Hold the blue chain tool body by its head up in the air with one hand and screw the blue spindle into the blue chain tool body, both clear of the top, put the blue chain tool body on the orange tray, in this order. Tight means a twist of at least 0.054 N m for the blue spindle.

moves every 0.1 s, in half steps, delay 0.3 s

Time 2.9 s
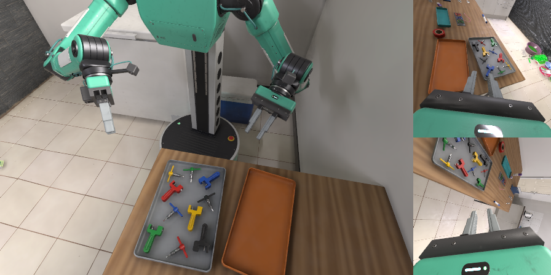C550 R435602340519564425540426446024e358605435 L525615348446559440421491561027e592637445

R509514490507492527500 L419532449513504482500e436496395
R504504497504496513500 L419532450513504482500e423498403
L419532449514504484500e418494410
L419532449514504484500e413490417
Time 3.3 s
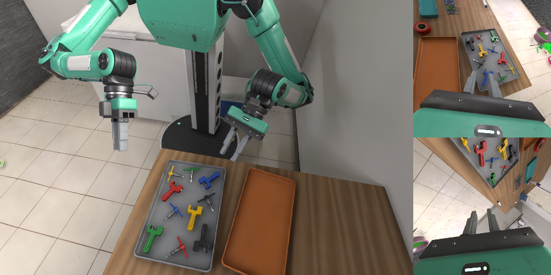C550 R440610334497570429572452449024e366596423 L507623335454572449422494562027e586634420

L419530449514504484500e410486424
L423528452514504484500e412482433
L430526457512504486500e418482443
L448518468509502490500
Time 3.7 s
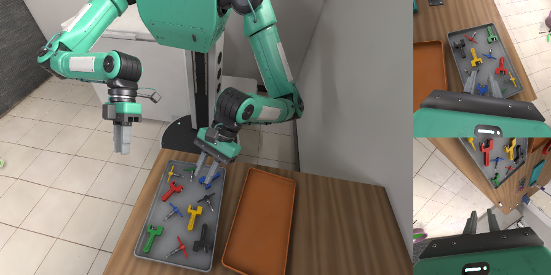C550 R440611333493571430575458450024e368595421 L490631323463583458424498565027e569633400

L466512479507502493500
L482504491
hold
hold
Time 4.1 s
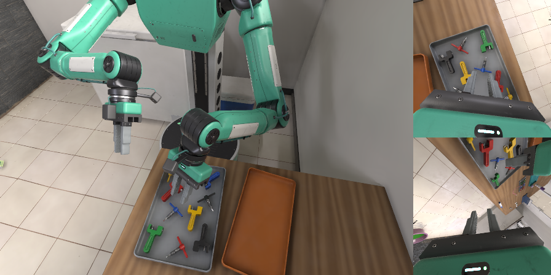C550 R440611333494572430575458450024e368595421 L475637313470590467425500567027e552630388

hold
hold
hold
R499498504 L501496504
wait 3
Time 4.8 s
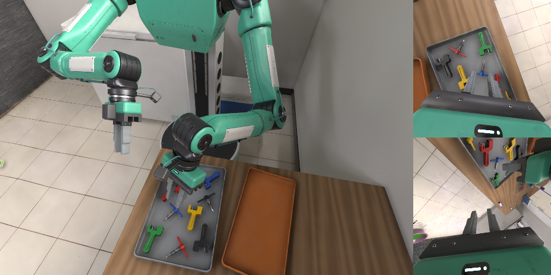C550 R440611333494572430575458450024e368595421 L473638312472591469426500567027e550629386

L491508497500502500500
L484522490500504500500
L480534487500506500500
L479538485498508500500
